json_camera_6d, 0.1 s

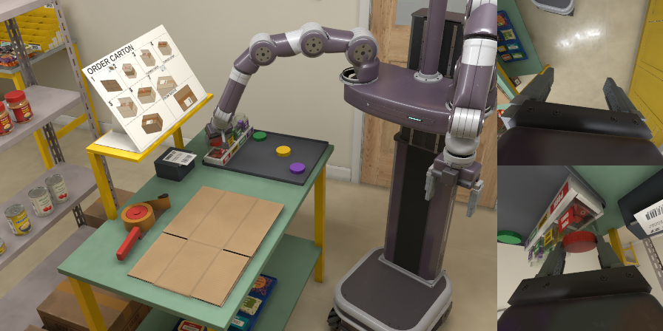R -132 -105 1920, -20 36 91, -90 30 -32, 58. L 498 90 1191, 8 83 56, 72 34 -61, 94. Base. Camera 1080, -8 -83 -56
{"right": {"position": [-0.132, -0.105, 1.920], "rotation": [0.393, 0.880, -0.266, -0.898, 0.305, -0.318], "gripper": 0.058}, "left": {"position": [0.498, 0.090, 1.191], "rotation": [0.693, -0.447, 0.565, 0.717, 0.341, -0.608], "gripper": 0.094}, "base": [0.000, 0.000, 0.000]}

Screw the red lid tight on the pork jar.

{"right": {"position": [-0.130, -0.105, 1.920], "rotation": [0.237, 0.925, -0.295, -0.968, 0.200, -0.152], "gripper": 0.052}, "left": {"position": [0.498, 0.090, 1.192], "rotation": [0.693, -0.447, 0.566, 0.717, 0.342, -0.608], "gripper": 0.094}, "base": [0.000, 0.000, 0.000]}
